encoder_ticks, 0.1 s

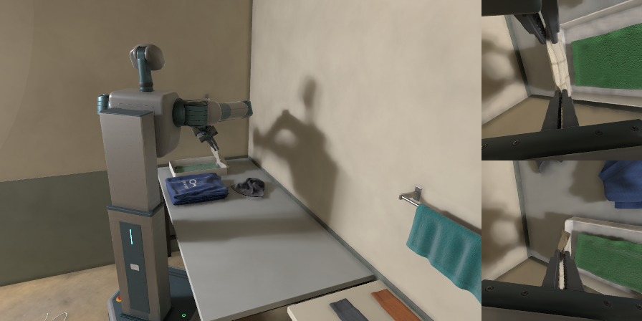R joints 85 19 -108 99 -129 84 55, 687 -107 191, 48 -25 -84, -43 76 -48, 9. L joints 77 16 -91 72 71 -52 -82, 781 -31 188, 35 -35 -87, -51 70 -49, 4. Torso joints 836. Base. Camera -1255 -843 900, 90 26 -36, 28 -96 2
3015,2268,814,3179,576,3008,2675,9,2920,2225,1008,2869,2859,1455,1113,4,836,0,0,2048

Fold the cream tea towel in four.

2999,2228,808,3167,579,3035,2693,5,2905,2267,1004,2911,2863,1477,1116,5,835,0,0,2048
